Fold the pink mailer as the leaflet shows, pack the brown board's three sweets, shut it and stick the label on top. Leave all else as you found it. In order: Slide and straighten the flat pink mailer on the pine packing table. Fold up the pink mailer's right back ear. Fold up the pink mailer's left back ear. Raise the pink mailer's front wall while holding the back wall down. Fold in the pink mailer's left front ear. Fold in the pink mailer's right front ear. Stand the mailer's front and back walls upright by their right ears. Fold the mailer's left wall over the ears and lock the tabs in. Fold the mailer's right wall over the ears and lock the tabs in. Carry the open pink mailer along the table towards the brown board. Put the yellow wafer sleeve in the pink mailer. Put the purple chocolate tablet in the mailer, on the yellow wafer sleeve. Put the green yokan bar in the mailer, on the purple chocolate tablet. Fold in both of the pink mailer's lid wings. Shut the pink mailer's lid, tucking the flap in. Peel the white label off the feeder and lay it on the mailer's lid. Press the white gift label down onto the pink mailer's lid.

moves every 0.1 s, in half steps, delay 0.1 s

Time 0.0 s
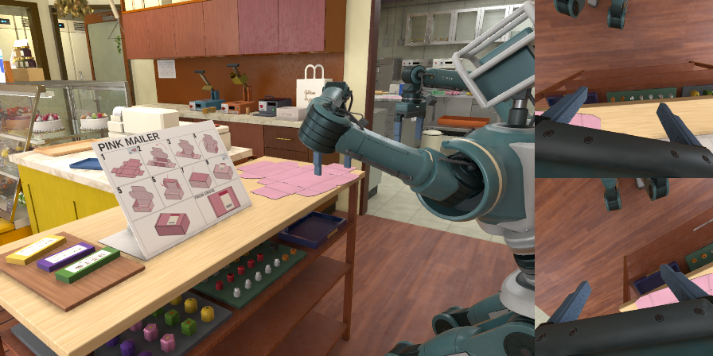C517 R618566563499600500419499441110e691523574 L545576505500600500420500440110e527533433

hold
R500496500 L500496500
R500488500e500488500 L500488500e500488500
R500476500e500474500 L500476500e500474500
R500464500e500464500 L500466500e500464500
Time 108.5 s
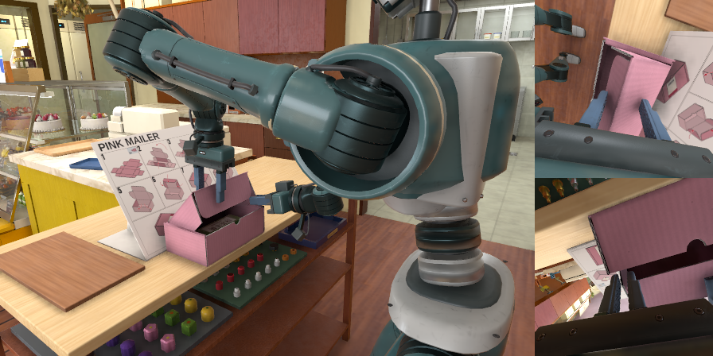C517 R490586477421520559439493421012e561559512 L465578455494600504415493553049e457495384

R536500568513494488500 L505528496512498523500e509482506
R530498573524488479516 L508534494516498525508e513480510
R527498572534484469500 L511536492518500527500e512488516
R524500572542482463500 L513532490510500517515e504504512
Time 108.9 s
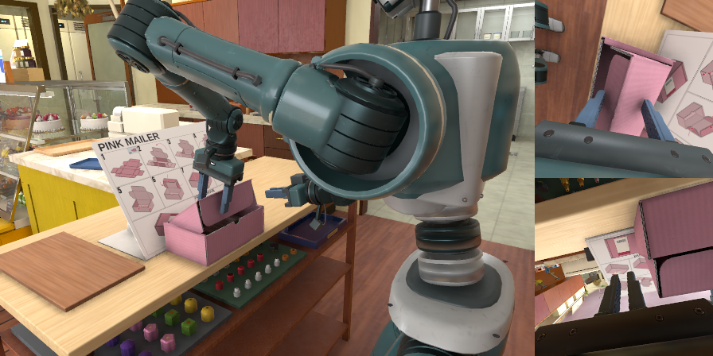C517 R499585489421521557443506418016e574549521 L466583454478597513417474550060e459491385

R520500573546480461500 L516520488494500489500e492518499
R518498574546478461500e581440514 L516508488482498469519
R516498575544478459500e592456503 L518508487478498464500
R518498574546480461500e583462498 L518512487480500467500
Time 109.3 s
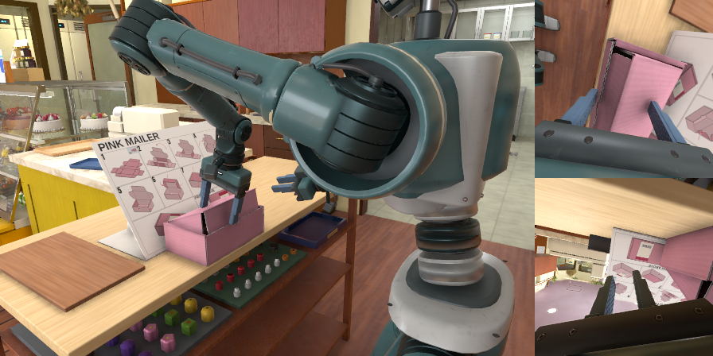C517 R504584505419526553463547420028e590535527 L469587452480597511417477550084e458493386

R518498574544480462500e576468491 L513518490484500472500
R515498574544478462500 L506522495486500475500
R508498577546478461500 L502524496488500481500
R497498572546480461500 L500520497493500488500
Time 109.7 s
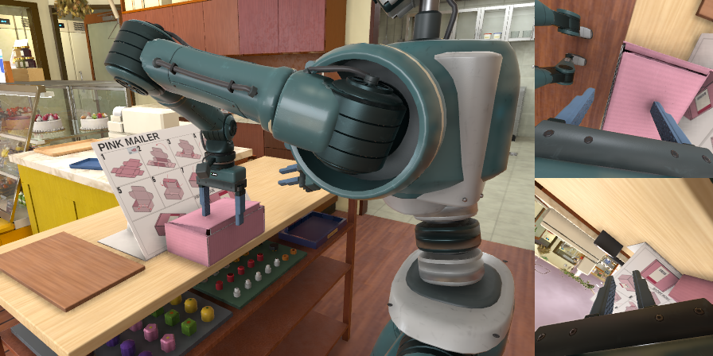C517 R508584522420533550493578438028e608527525 L472590450500600499414501552089e456500385

R483500570546480461500
R463502568539482466500 L495502496499500498460
R433504568526488478500 L474468492500500500460
R412502566512494489500e419492518 L446440488502500503463
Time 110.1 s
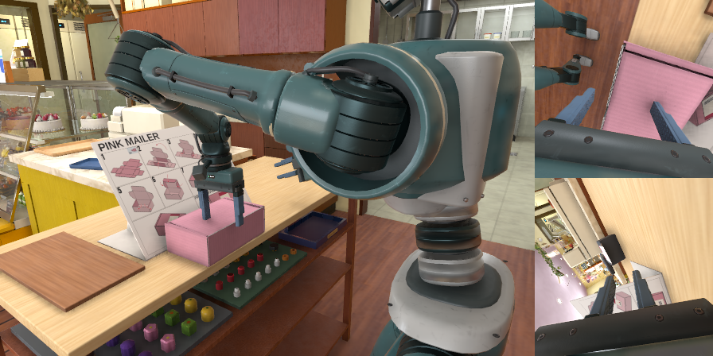C517 R504584537423539550525591467028e609524526 L472590450504600498415505552084e455502386

R404500559505498494500e406492515 L411446484505500506500e490476457
R402500559505498496500e402494509 L402472483503500508500e491490464
R400504557503498498500e401496502 L438490491
R399504556503498498500
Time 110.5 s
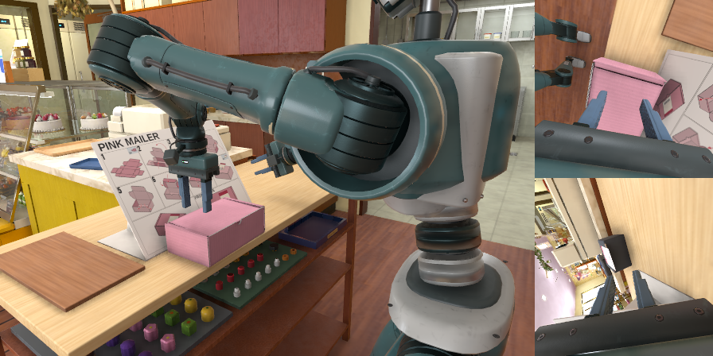C517 R484584551423540550531591474028e589522528 L455581447500600500414500552048e453498377

R401504554505500496500 L500500500
R414504545505500496500
R449502526
hold
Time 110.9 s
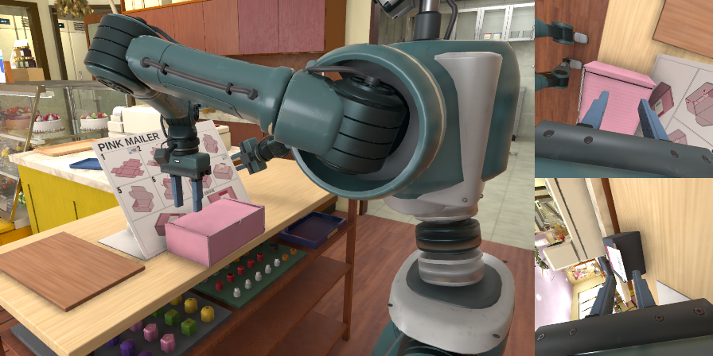C517 R463584563424540551534591478028e569524526 L453580447500600500415500552047e453498377

R502502499
hold
hold
hold
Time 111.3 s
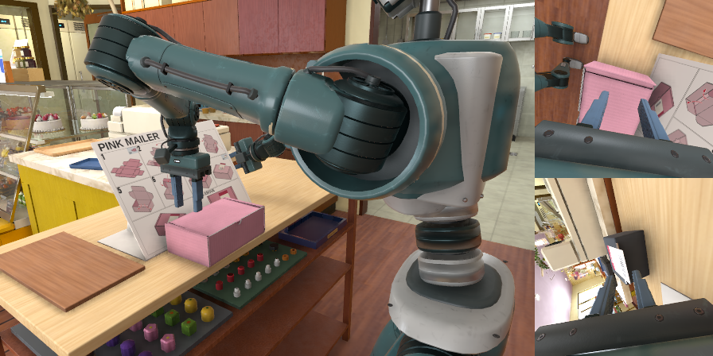C517 R461584564424540551534591478028e567524525 L453580447500600500415500552047e453498377

hold
R501502502
hold
hold
R467518520
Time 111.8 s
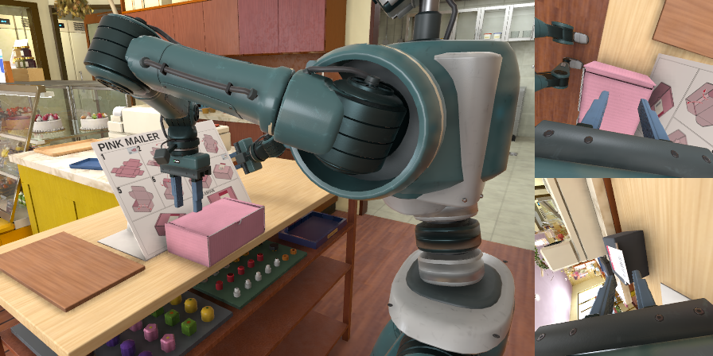C517 R461585564424540551534591478028e567524525 L453581447500600500414500552047e453498377

R438534537500502500490
R437528532
R458510524500500500474
R480500513
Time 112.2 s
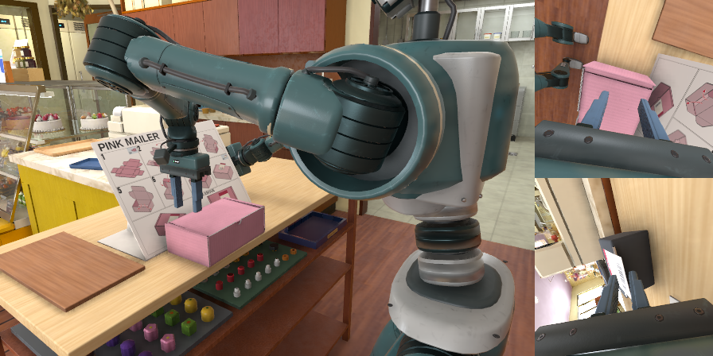C517 R451589571424541551534591478014e555530521 L453581447500600500414500552047e453498377

hold
hold
R502512496498500497500
R504506495
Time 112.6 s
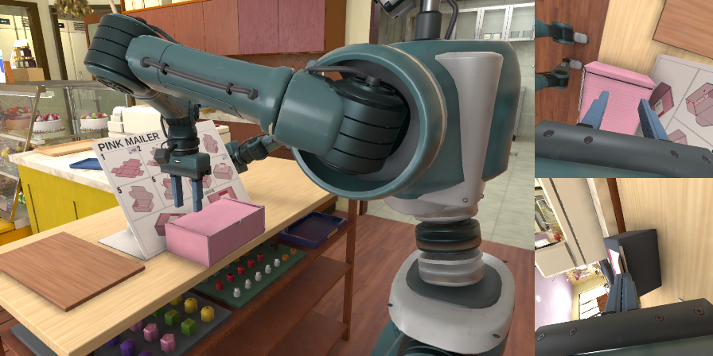C517 R449588572424539552533592478000e552532519 L453580447500600500414500552047e453498377

R510498493
R518486487
R526472481e528456517
R531460482e534452519
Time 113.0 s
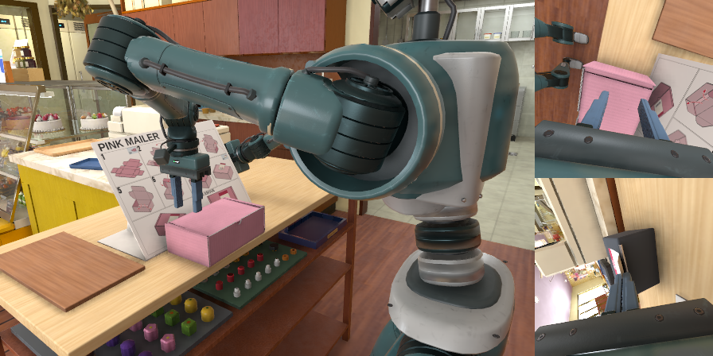C517 R452586570424541551534591477000e554529521 L453581447500600500414500552047e453498377

R538458477e546450521
R558452467e571456524 Le500500500
R578450457e596464525
R592462449
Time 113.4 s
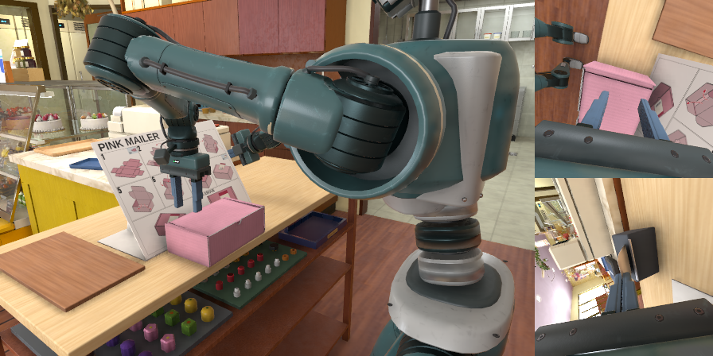C517 R462576564425541551534591477000e565518525 L453581447500600500414500552047e453498377

R595476444
R597488440e606512505
R599490438e610516497
R600490440e604512489
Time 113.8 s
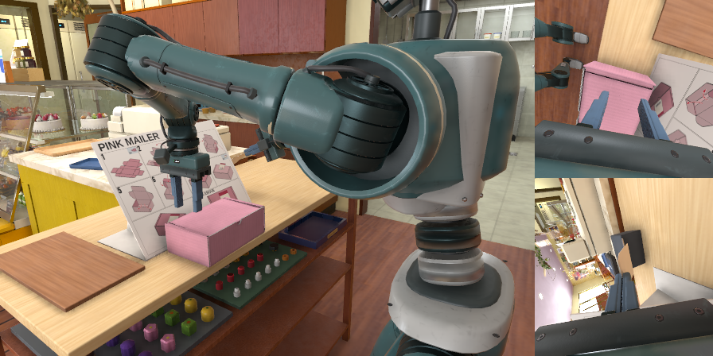C517 R483571551425541551534591477000e589516528 L453581447500600500414500552047e453498377

R596490438e600510483
R591492432e593516478
R580494423e578518474
R544496409
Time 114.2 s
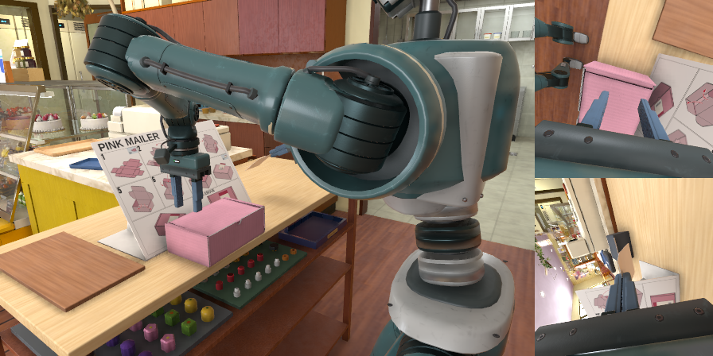C517 R504570536425541551534591477000e611519525 L453581447500600500414500552047e453498377

R503498398
R465502394
R446504398
R440504400
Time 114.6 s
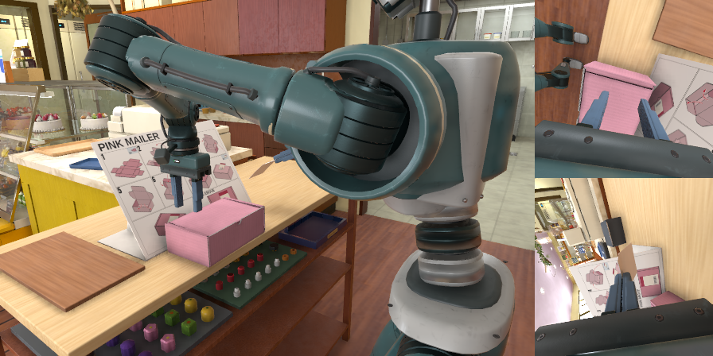C517 R502569514424541551534591477000e605521527 L453580447500600500414500552047e453498377

R438502401e342514499
R440502403e347518483
R440502403e355522467
R439502398e362526453
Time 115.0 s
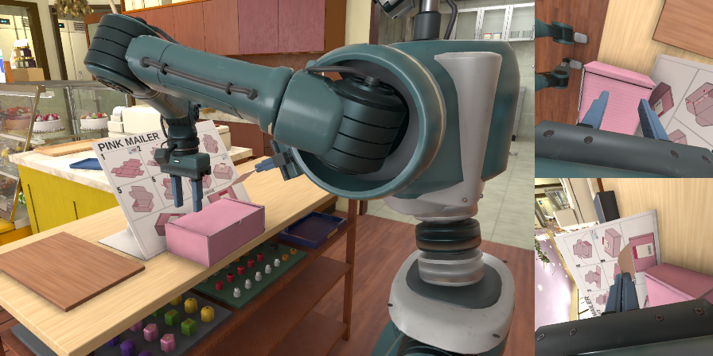C517 R489570493425541551534591477000e571524527 L453580447500600500414500552047e453498377

R439502398e366518435
R440504400e379510429
R443502408
R464500442
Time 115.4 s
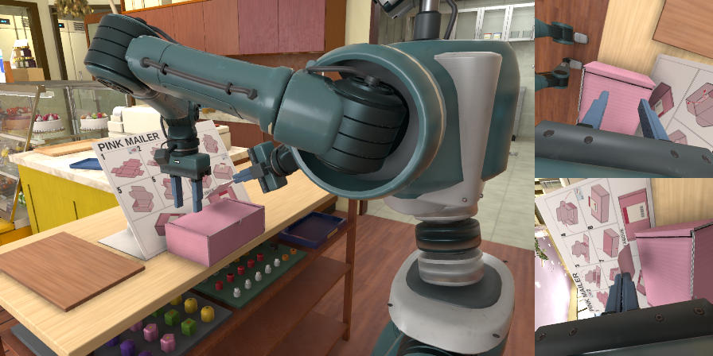C517 R476570471425541551534591477000e542528513 L453581447500600500414500552047e453498377

R488500481500498500500
R500500500
hold
hold
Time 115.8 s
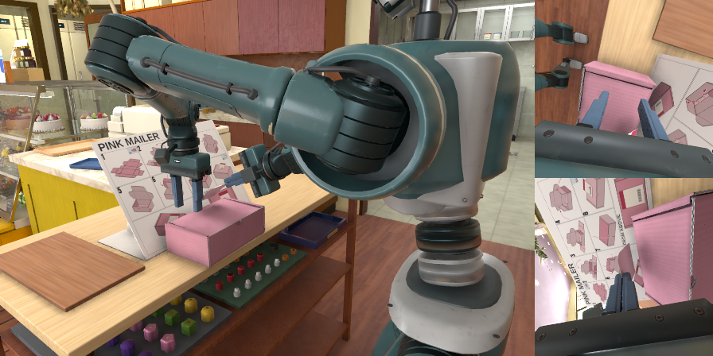C517 R473570466424541551534591477000e535530507 L453580447500600500415500552047e453498377

hold
R505522496
R511542492
R513542490
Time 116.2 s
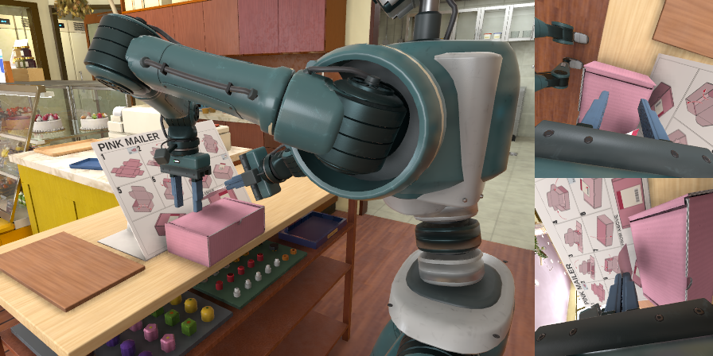C517 R473574465424541551534591477000e535531507 L453580447500600500414500552047e453498377

R513532490 L502502503
R513528490 L518510527501502502500
R511530492e494514489 L535518554501504502500
R508530494 L543522568501504502500
